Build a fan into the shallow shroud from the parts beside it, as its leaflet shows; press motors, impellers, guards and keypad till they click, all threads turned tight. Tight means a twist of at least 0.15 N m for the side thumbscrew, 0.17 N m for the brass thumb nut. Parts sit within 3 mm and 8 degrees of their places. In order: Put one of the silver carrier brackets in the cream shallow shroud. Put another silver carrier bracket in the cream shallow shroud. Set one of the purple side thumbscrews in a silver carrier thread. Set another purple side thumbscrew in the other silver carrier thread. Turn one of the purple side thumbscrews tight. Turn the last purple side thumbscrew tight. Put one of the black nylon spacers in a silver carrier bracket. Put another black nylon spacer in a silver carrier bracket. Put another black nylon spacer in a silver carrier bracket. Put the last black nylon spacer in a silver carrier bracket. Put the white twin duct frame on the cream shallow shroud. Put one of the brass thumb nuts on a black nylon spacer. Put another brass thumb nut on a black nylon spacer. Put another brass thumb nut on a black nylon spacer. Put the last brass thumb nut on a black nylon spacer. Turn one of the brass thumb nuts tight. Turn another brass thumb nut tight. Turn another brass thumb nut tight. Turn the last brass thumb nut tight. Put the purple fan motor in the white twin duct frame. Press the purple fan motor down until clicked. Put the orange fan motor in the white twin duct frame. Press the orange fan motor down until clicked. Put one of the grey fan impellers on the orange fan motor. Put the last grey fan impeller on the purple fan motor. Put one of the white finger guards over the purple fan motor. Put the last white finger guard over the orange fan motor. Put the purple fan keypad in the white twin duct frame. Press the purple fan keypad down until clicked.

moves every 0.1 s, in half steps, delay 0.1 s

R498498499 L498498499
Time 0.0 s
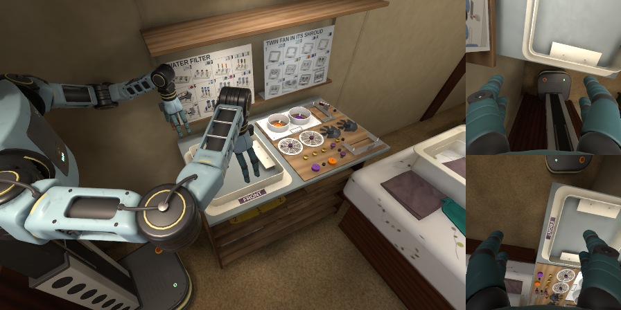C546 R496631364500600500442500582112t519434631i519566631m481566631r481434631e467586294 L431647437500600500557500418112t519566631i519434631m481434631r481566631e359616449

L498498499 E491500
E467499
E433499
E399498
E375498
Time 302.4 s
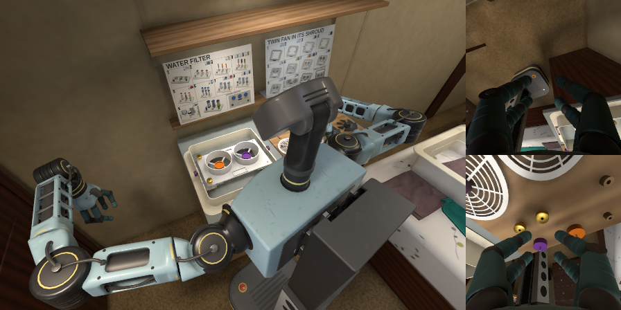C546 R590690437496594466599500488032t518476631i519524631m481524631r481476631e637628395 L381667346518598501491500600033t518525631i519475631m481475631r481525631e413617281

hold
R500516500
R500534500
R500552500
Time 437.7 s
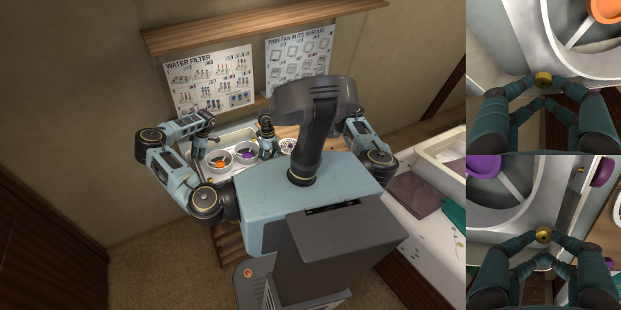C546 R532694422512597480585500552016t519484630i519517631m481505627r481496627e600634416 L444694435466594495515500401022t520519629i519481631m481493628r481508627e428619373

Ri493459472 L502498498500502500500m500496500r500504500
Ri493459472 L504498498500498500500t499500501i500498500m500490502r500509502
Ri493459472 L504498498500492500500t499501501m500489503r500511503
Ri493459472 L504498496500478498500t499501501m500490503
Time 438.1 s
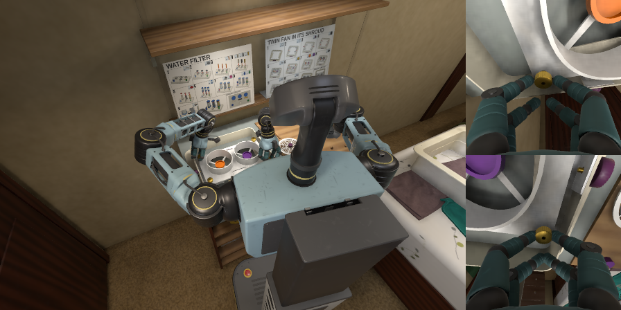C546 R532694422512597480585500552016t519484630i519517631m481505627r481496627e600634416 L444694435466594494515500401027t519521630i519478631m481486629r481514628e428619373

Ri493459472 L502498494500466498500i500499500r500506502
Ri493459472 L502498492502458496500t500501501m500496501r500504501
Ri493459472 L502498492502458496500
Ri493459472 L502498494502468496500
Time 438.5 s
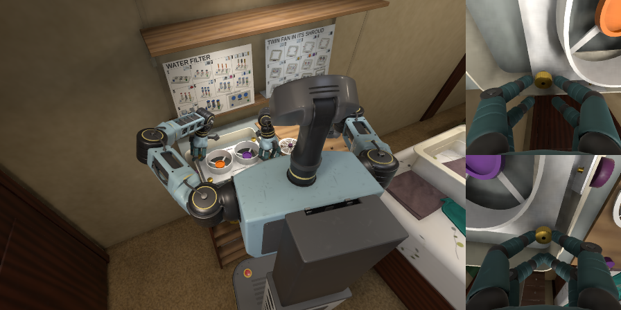C546 R532694422512597480585500552016t518484630i519517631m481505627r481496627e600634416 L444694435470595489534500406029t518523631i519477631m481478631r481522631e429619374

Ri493459472 L502498496502480496500
Ri493459472 L502498498500492498500
Ri493459472 L502498498500500500500t500494500i500505500m500506500r500495500
Ri493459472 L502498498500502500500t500497500i500502500m500502500r500499500
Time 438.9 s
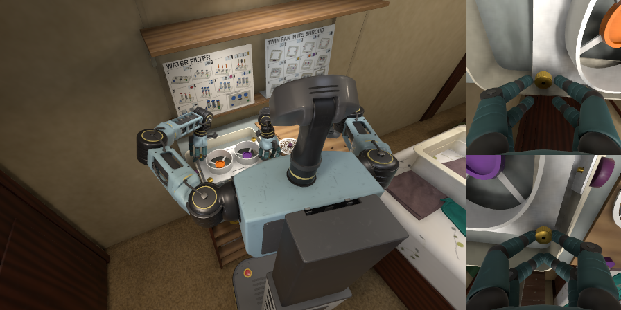C546 R532694422512597480585500552016t518484630i519517631m481505627r481496627e600634416 L444694434473595486545500411029t519523631i519477631m481478631r481522631e429620374

Ri493459472 L502498498500500500500t500493498i500509498m500510497r500491498
Ri493459472 Lt500494500i500504500m500505500r500496500
Ri493459472 L502498498500502500500t500499500i500499501
Ri493459472 L502498498500500500500m500502501r500498501
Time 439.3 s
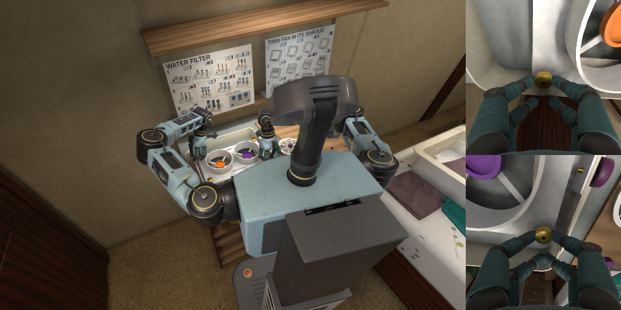C546 R532694422512597480585500552016t519484630i519517631m481505627r481496627e600634416 L444694434473595486544499410021t519518632i519481631m481485630r481516630e429620374

Ri493459472 L502498498502498502500i500499500m500503501r500497501
Ri493459472 Lt500500499r500496500
Ri493459472 Lt500495498i500508498m500505498r500496498
Ri493459472 Lt500489497i500515495m500511495r500489495
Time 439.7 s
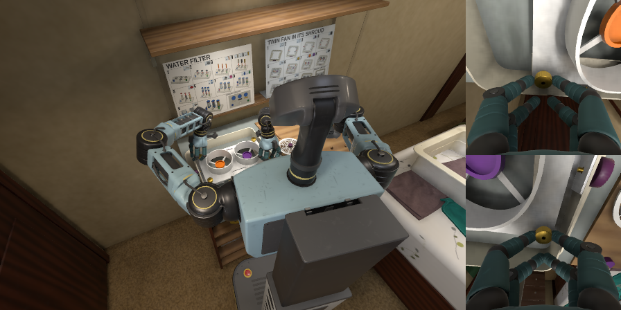C546 R532694422512597480585500552016t519484630i519517631m481505627r481496627e600634416 L444694434473595486545500411023t519519631i519480631m481488631r481513631e429620374

Ri493459472 Lt500485495i500521492m500517491r500484492
Ri492459472 Lt500490497i500513495m500507496r500493497
Ri492459472 Lt500490496i500515494m500506497r500495498
Ri492459472 L502498498500500500500t500483492i500525488m500515491r500485492
Ri492459472 L502498500500502500500t500474486i500537477m500527481r500474482
Ri492459472 Lt500471484i500542472m500531476r500469477
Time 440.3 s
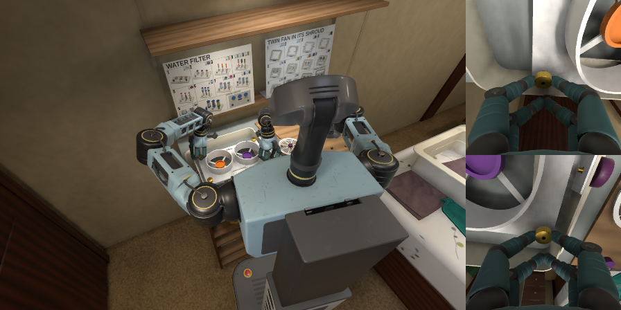C546 R532694422512597480585500552016t519484630i519517631m481505627r481496627e600634416 L444694434473595486545500411018t518516630i519482631m481495627r481506627e429620374

Ri492459472 L502498500500500500500t500471483i500542471r500469476
Ri492459472 L502496500500508502500m500530476
Ri492459472 L502496502498530504500
Ri492459472 L502496504498550506500t501471484
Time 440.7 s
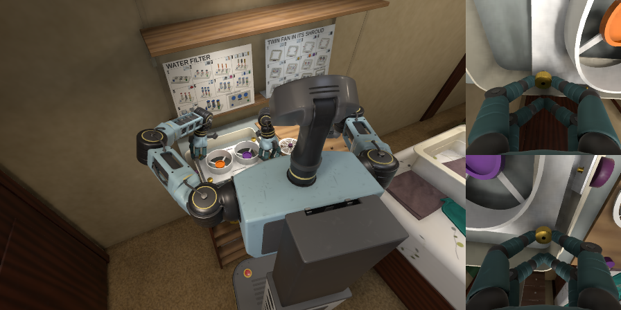C546 R532694422512597480585500552016t519484630i519517631m481505627r481496627e600634416 L444694434472595487542500409017t518516630i519483630m481496627r481505627e429620374

Ri492459472 L502496506498564506500
Ri492459472 L504496506500556506500
Ri492459472 Lt499474486i500538475m500527479r500473480
Ri492459472 L504498502500516502500t499472485i500542471m500530476r500470477e504492502
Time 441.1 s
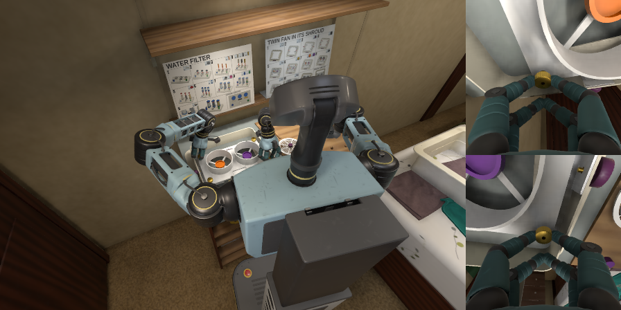C546 R532694422512597480585500552016t519484630i519517631m481505627r481496627e600634416 L444694435466594496511500401016t520515630i519483631m481496627r481505627e428619373

Ri492459472 L502498500
Ri492459472
Ri492459472
Ri492459472 Lt499478489i500534480m500524483r500476483
Ri492459472 L502498500500502500500t500492497i500513495m500509495r500491495
Ri492459472 L502498500500504500500t500501500i500499500m500499500r500501500
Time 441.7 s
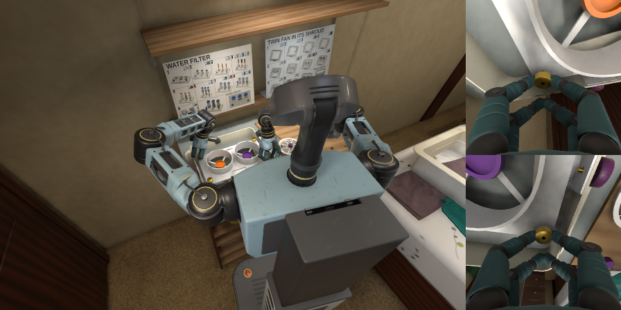C546 R532694422512597480585500552016t519484630i519517631m481505627r481496627e600634416 L444694436465594497507500400016t520515630i519483631m481496627r481506627e428618373

Ri492459472 Lt500503500i500497500m500497500r500503500
Ri492459472 L502498498500500500500t499504500i500495500m500495500r500504500
Ri492459472 L502498498500500500500t499506501i500494500m500488502r500511502
Ri492459472 Lt499507501i500497500m500487503r500512503
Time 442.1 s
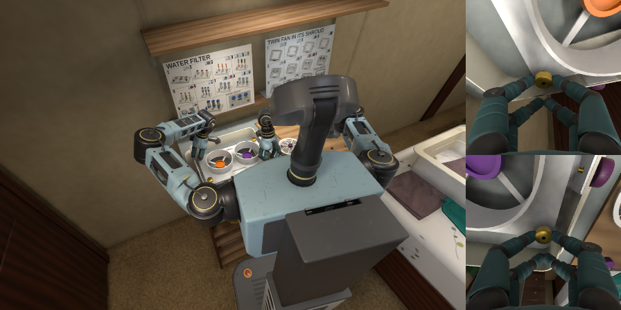C546 R532694422512597480585500552016t519484630i519517631m481505627r481496627e600634416 L444694436465594498506500400023t520519630i519480631m481493628r481509628e428618373

Ri492459472 L502498498500496500500t499502501m500489503r500510503
Ri492459472 L502498496500488500500m500493502r500507502
Rt501531481i492459472 L502498494500472498500m500496501
Ri492459472 L502498492500458498500m500497500
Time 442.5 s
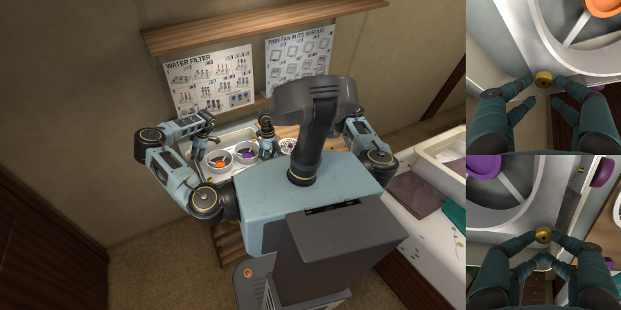C546 R532694422512597480585500552016t519484630i519517631m481505627r481496627e600634416 L444694436466594497508500400031t519524631i519477631m481480631r481520631e428618373

Ri492459472 L504498492502448496500m500498500
Ri492459473 L504498492502446494500r500501500
Ri492459473 L504500494502458494500
Ri492459473 L502500496502474496500
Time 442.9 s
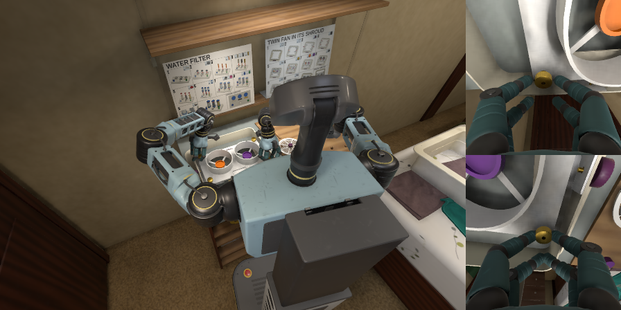C546 R532694422512597480585500552016t519484630i519517631m481505627r481496627e600634416 L444694435470595489534500406030t519523631i519477631m481477631r481522631e429619374

Ri492459473
Ri492459473 L502498498500500500500t500494500i500505500m500505500r500495500
Ri492459473 L502498498500502500500t500497500i500502500m500502500r500498500
Ri492459473 L502498498500500500500t500494498i500509497m500509497r500490497
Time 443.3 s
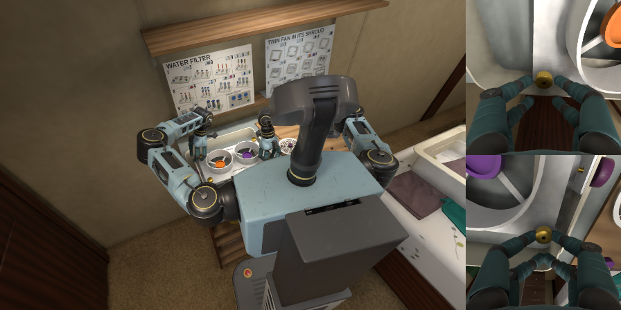C546 R532694422512597480585500552016t519484630i519517631m481505627r481496627e600634416 L444694434473595486544500410028t519522631i519478631m481478631r481522631e429620374

Ri492459473 Lt500489496i500517494m500517494r500483494
Ri492459473 L502498498500502500500t500486494i500522491m500522491r500478491
Ri492459473 L502498498500500500500t500489496i500517494m500513495r500487495
Ri492459473 Lt500488495i500518493m500507497r500493497
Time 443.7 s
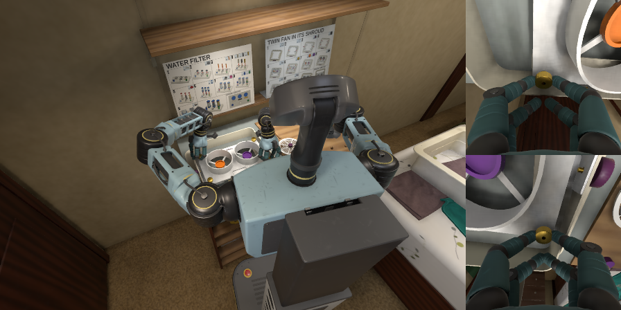C546 R532694422512597480585500552016t519484630i519517631m481505627r481496627e600634416 L444694434473595486544499410019t519518630i519483630m481493626r481507626e429620374

Ri492459473 L502496498502496500500t500487495i500519492m500507497r500493497
Ri492459473
Ri492459473
Ri492459473
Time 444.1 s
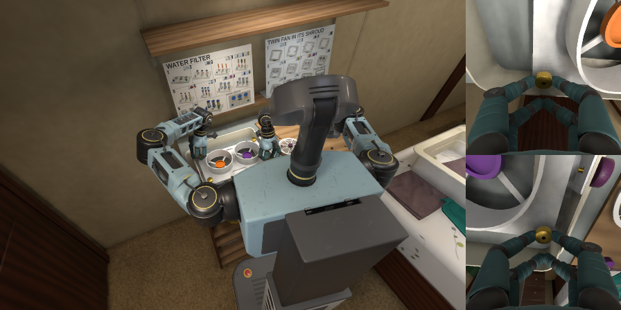C546 R532694422512597480585500552016t519484630i519517631m481505627r481496627e600634416 L444694434473595486545500411019t519517630i519483630m481494626r481506626e429620374

Ri492459473
Ri492459473
Ri492459473
Ri492459473 Lt500484494i500524489m500512494r500488494
Ri492459473 L502498498500502500500t500475487i500536478m500524484r500477484
Ri492459473 L502498498500504500500t500473486i500539475m500527481r500474481
Ri492459473 L502498498500502500500t500471485i500540474m500528480r500472480
Ri492459473 L502496498500500502500
Ri492459473 L502496500498516504500i500540473
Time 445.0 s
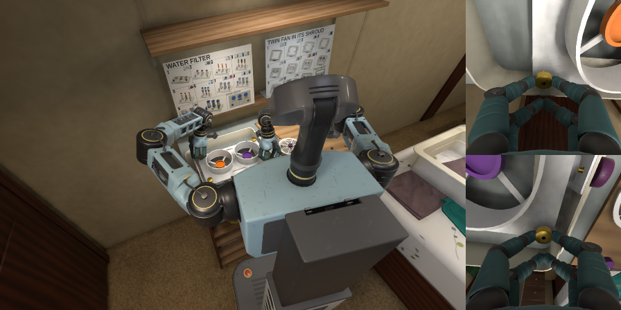C546 R532694422512597480585500552016t519484630i519517631m481505627r481496627e600634416 L444694434473595487543500410017t518517630i519484630m481495626r481505626e429620374

Ri492459473 L502496502498538506500
Ri492459473 L502496504498554508500
Ri492459473 L502496504500558506500
Ri492459473 L504496504500542504500
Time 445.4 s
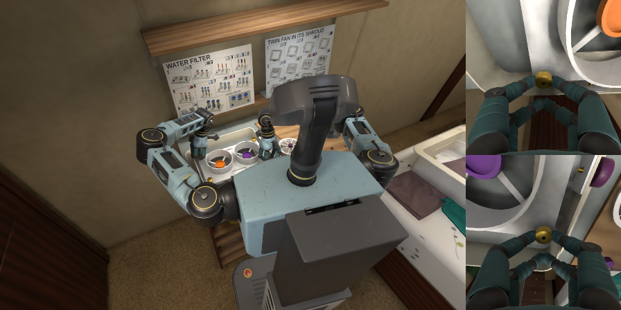C546 R532694422512597480585500552016t519484630i519517631m481505627r481496627e600634416 L444694435468594491528500404016t519516630i519484630m481495626r481505626e429619374

Ri491459473
Ri491459473
Ri491459473
Ri491459473 L502498498500502500500
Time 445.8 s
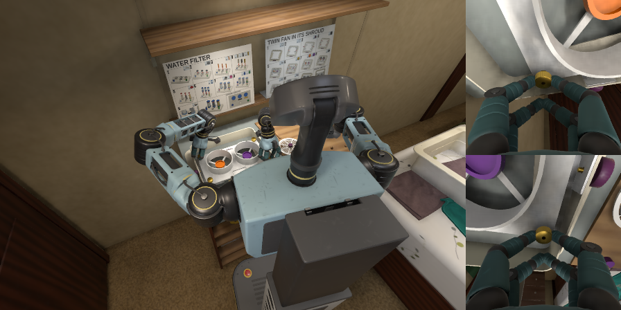C546 R532694422512597480585500552016t519484630i519517631m481505627r481496627e600634416 L444694436466594496510500401016t519516629i519484630m481495626r481505626e428619373

Ri491459473
Ri491459473
Ri491459473 L502498500500502500500t500486494i500523489m500515491r500485491
Ri491459473 L504498500500504500500t500501500i500501500m500499500r500499500
Ri491459473 Lt500502500i500498500m500498500r500502500
Ri491459473 L504498498500502500500t499504500i500496500m500497500r500504500
Ri491459473 L502498498m500497500
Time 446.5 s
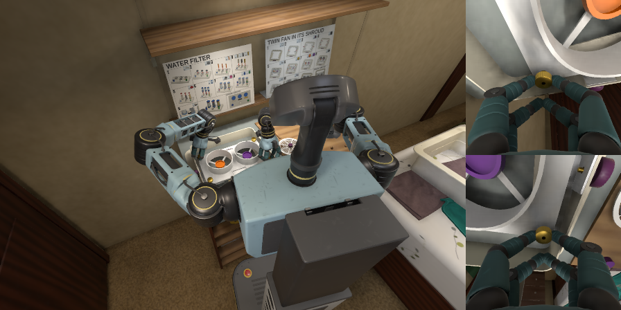C546 R532694422512597480585500552016t519484630i519517631m481505627r481496627e600634416 L444694436466594497508500400020t520518630i519482630m481492627r481506627e428619373

Ri491459473 L502498498500502500500t500502500m500498500
Ri491459473 L502498498500500500500m500493502r500508502
Ri491459473 L502498498500494500500t500501501i500499500m500490503r500511503
Ri491459473 L502498496500482500500t499501501i500498500m500490503r500511503
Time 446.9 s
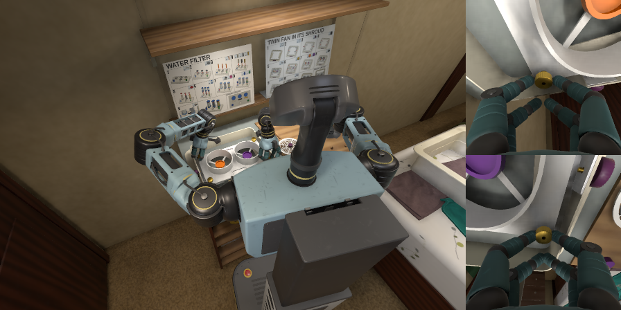C546 R532694422512597480585500552016t519484630i519517631m481505627r481496627e600634416 L444694436466594497508500400026t519521630i519479630m481489627r481510627e428619373

Ri491459473 L502498494500466498500t499501501i500498501m500492503r500508503
Ri491459473 L502498492500454496500t500501501r500505502
Ri491459473 L502498492502448494500m500497501r500503501
Ri491459473 L502500492502454494500
